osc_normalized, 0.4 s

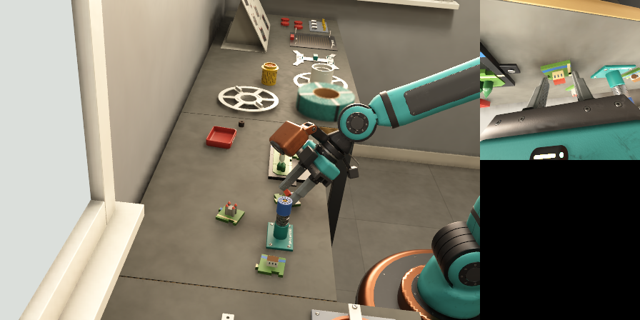R 518 177 26, 53 35 -77, -56 83 0, 45. Camera 379 1153 685, 22 -83 -51, -95 -30 7

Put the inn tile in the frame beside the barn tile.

[0.004, 0.000, -0.002, 0.000, 0.000, 0.000, 0.36]
